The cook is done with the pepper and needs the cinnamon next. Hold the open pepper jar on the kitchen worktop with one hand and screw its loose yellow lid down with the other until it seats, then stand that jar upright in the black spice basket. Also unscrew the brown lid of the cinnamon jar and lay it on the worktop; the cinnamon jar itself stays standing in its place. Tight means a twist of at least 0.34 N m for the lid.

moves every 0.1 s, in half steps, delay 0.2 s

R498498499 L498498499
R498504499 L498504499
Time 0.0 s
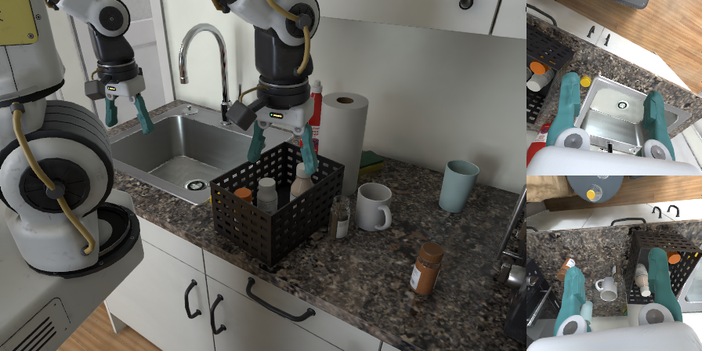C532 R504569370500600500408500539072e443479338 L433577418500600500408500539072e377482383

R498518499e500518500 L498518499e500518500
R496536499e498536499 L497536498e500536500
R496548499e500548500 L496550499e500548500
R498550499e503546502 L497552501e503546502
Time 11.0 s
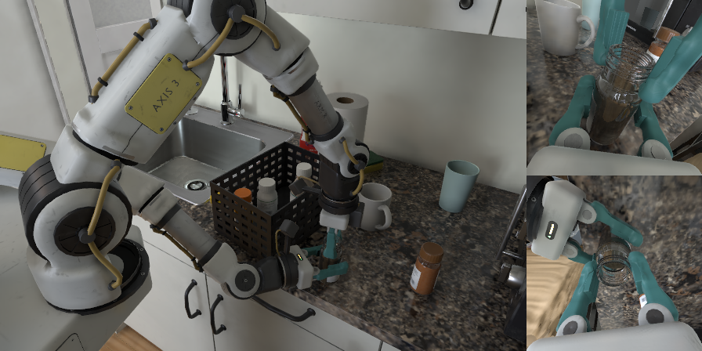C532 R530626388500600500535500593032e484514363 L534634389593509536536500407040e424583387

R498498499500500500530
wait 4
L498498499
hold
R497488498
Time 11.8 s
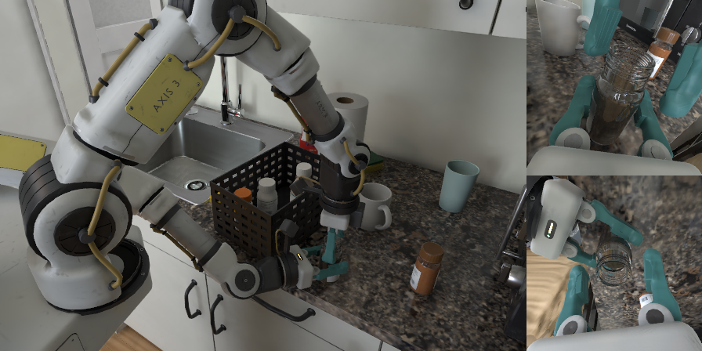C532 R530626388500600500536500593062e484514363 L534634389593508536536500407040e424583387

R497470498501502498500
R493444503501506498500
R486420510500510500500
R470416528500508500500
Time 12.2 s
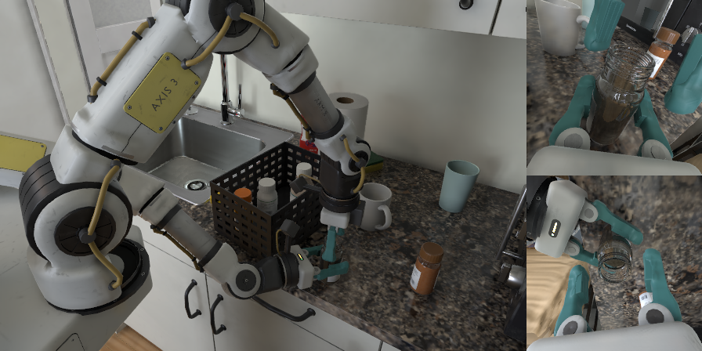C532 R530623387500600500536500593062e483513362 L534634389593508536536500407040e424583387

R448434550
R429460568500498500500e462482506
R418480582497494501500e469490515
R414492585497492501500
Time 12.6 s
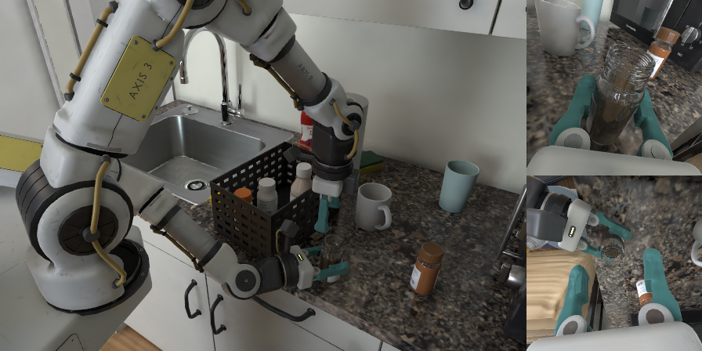C532 R525609393501600501540499592062e474506360 L534634389593508536536500407040e424584387

R412498588500492500500
R413498586502492501500
R413498586502492501500
R411498585500492500500
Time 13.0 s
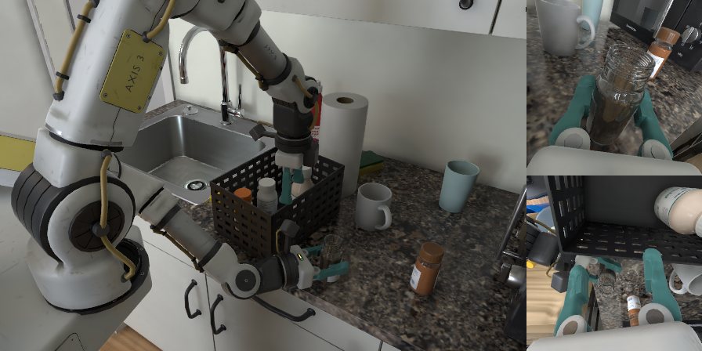C532 R508607409501600499536500593062e467505364 L534634389593508536536500407040e424584387

R411500585500494500500
R413500586502494501500
R413500586503496499500
R415504583
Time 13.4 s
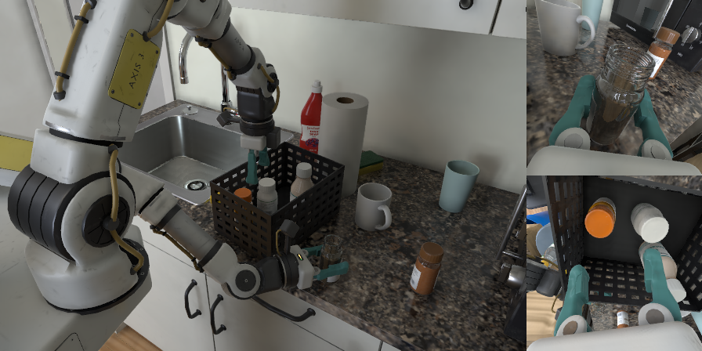C532 R491607427501600499531500595062e462507372 L534634389593508536536500407040e424584387

R416514581503500499500
R427536572503502499500
R441564557502508501500
R462588537500514500500
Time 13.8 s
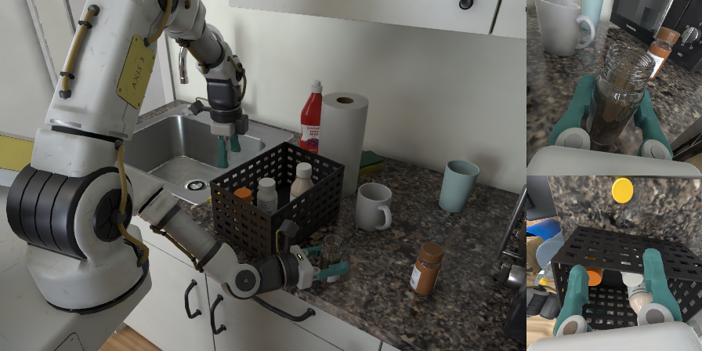C532 R475608444501600500530500595062e457512381 L534634389593508536536500407040e424584387

R481604519500520500500
R494592506500518500500
R498570499502514501500
R499538497503508499500
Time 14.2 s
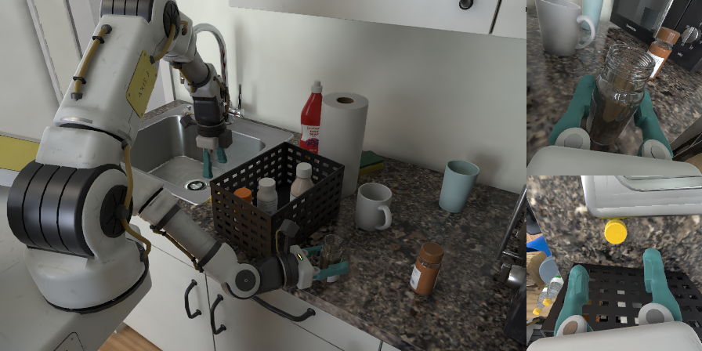C532 R466624453501600499538500593062e455524392 L534634389593508536536500407040e424584387

R501516496
hold
hold
hold
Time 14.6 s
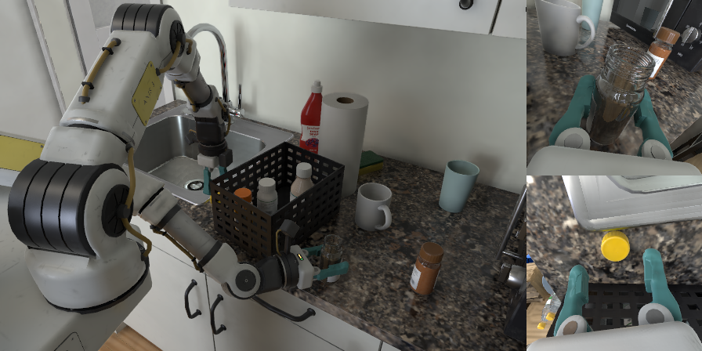C532 R466634453500600500544500590062e455529396 L534634389593508536536500407040e424584387

R497508501500504500500
R496520502500510500500
R496536502500516500500e507530514
R498546503500518500500
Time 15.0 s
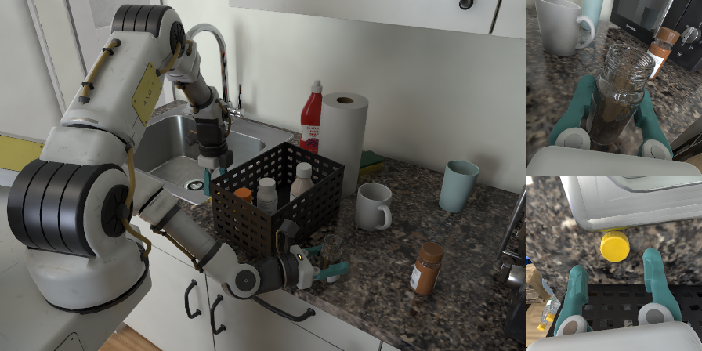C532 R466635453500600500545500589062e455530396 L534634389593508536536500407040e424584387

R499540502500514500500
R497530501
R497514498
R497506498
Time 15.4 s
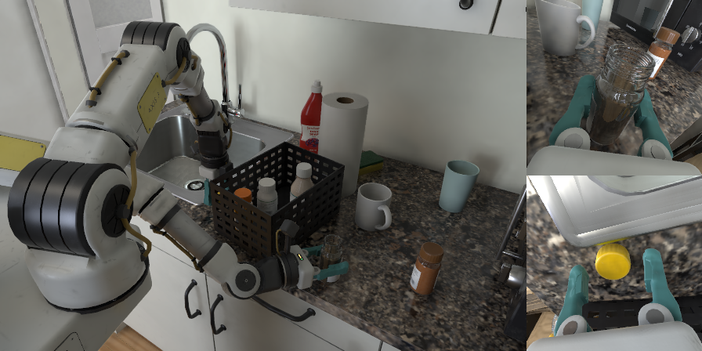C532 R466643454500600499554500584062e456536399 L534634389593508536536500407040e424584387

hold
hold
R497496501502500501460
R497498501502500501460
R498498499500500500460
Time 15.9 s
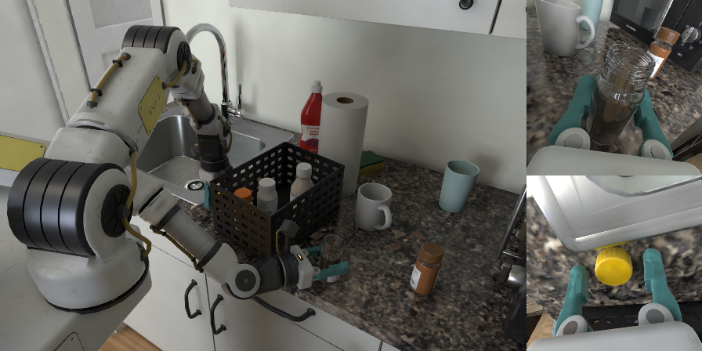C532 R466645454500600500554500584062e456537399 L534634389593508536536500407040e424584387

hold
hold
R498498499500500500460
R498498499500500500490
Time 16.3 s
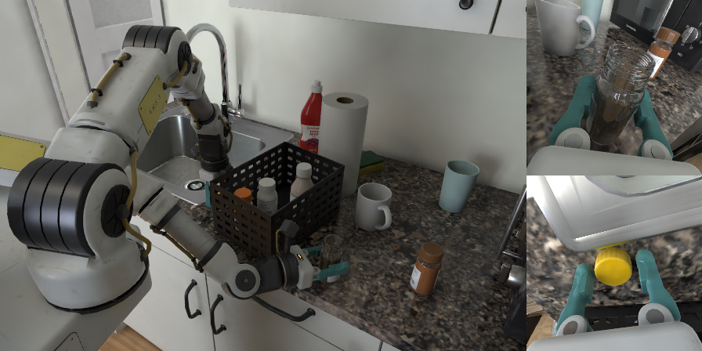C532 R466645454500600500554500584038e456537399 L534634389593508536536500407040e424584387

R497498498501500498490
R497498498501500498490
hold
hold
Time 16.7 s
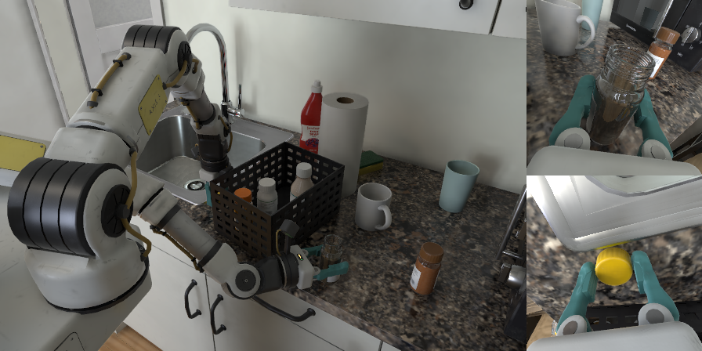C532 R466645454500600500554500584038e456537399 L534634389593508536536500407040e424584387

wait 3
R497482501500498500500
R497466501500494500500
R498442499500484500500
R497428498500474500500
R497418498500466500500
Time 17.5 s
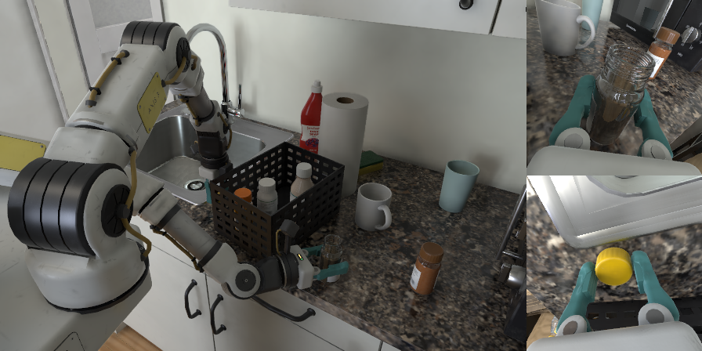C532 R466642454500600500553500585038e455535398 L534634389593508536536500407040e424584387

R498418499498460499500
R498420499498458499500
R498420499500458500500
R501420496503458499500
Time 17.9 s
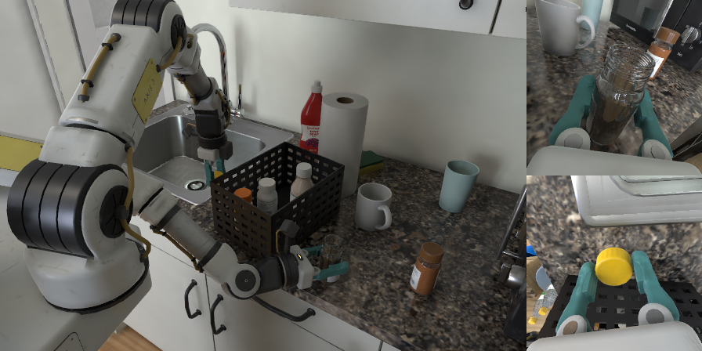C532 R466627454500600501533499594038e456526393 L534634389593508536536500407040e424584387

R507420490506458499500
R521424475505460496500
R537432457505460496500
R555450438499462497500
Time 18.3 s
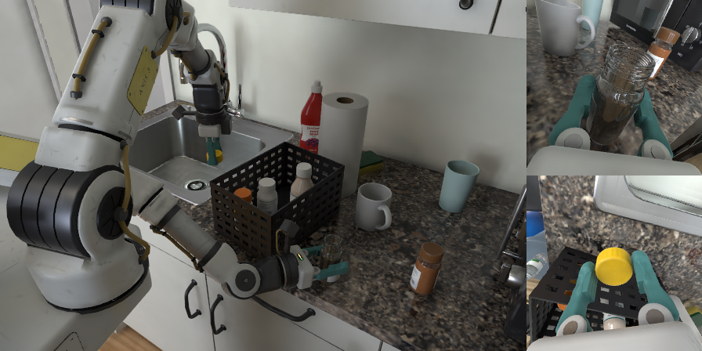C532 R467612453500600503505497600038e457517386 L534634389593508536536500407040e424584387

R571468424496462499500
R579484415493464500500
R581494412492466502500
R581498409493468500500
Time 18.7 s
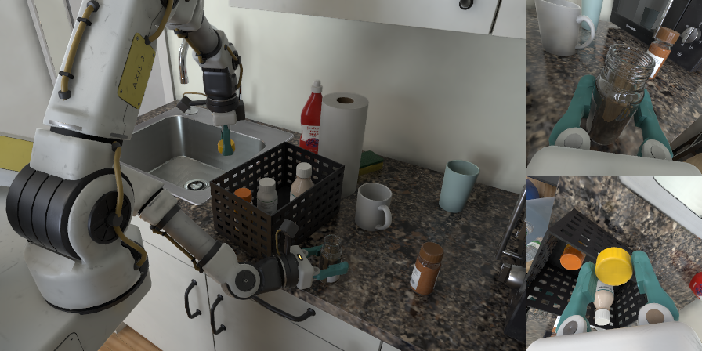C532 R477601442501600504478496597038e460508375 L534634389593508536536500407040e424584387

R581500409494468501500
R583500409497470501500
R582504410498470499500
R582510410498470499500
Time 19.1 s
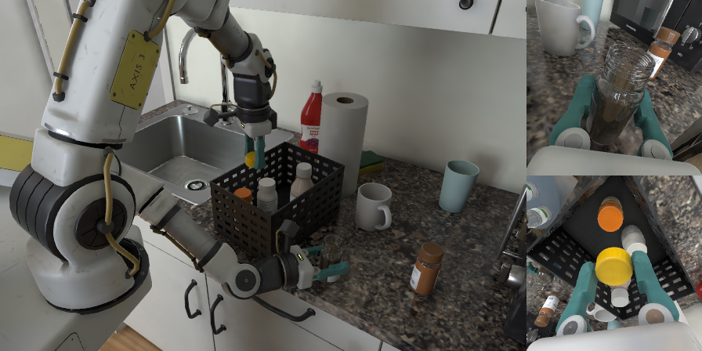C532 R494601425500600501456499590038e465504366 L534634389593508536536500407040e424584387

R580518411500472500500e535504468
R578526413500472500500e543510471
R577534414500470500500
R573542421499470497500
